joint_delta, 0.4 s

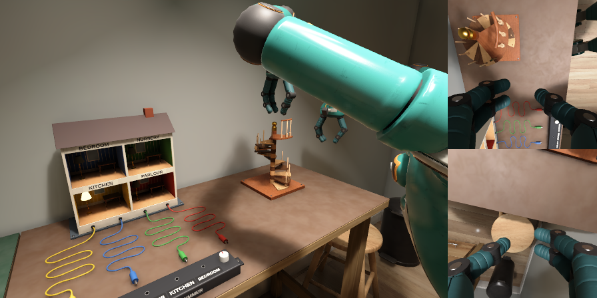R joints 108 92 -72 117 104 -89 48, 447 -300 938, 0 0 -100, 100 4 0, 30, tips 0 -24 145, 12 23 146, -12 23 146. L joints 138 46 -76 83 -65 101 -128, 487 26 1087, 0 -1 -100, -95 31 0, 30, tips 0 24 145, 12 -23 147, -12 -23 146. Torso joints 391. Base. Camera 99 666 1183, 66 -69 -29, -73 -69 -2

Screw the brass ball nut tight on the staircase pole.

done
